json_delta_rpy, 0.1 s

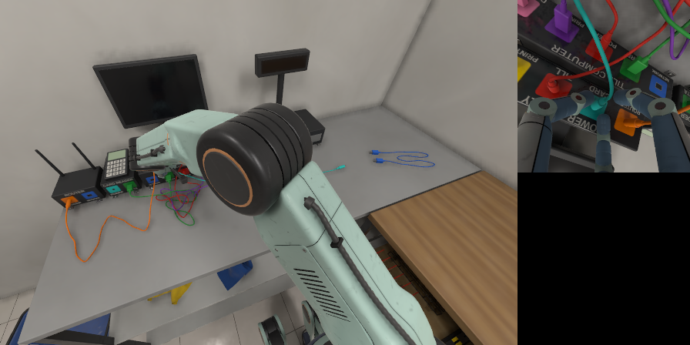R 650 300 112, 70 0 -71, 0 100 -1, 28, tips 0 -22 146, 20 11 147, -19 11 146. Base. Head -21 47. Camera 57 182 603, 64 -24 -73, -35 -94 0

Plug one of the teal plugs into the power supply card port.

{"arm": {"grip": 0.13}}
